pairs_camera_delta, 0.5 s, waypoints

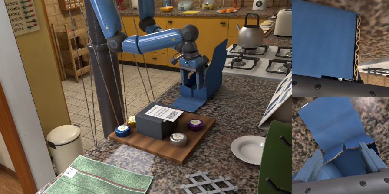R 204 -56 1156, 13 89 43, -63 -26 73, 76. L 340 -98 1326, 67 74 -9, 54 -40 74, 13. Base. Camera 542, -8 -90 -43

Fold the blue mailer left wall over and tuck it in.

R: position x=-16 y=+29 z=-22 rotation rx=+5.5 ry=+42.1 rz=+11.8 grip=+16 | L: position x=+8 y=-6 z=+10 rotation rx=-0.5 ry=+0.1 rz=-0.3 grip=-5 | base forward=+0 left=+0 turn_left=+0.0
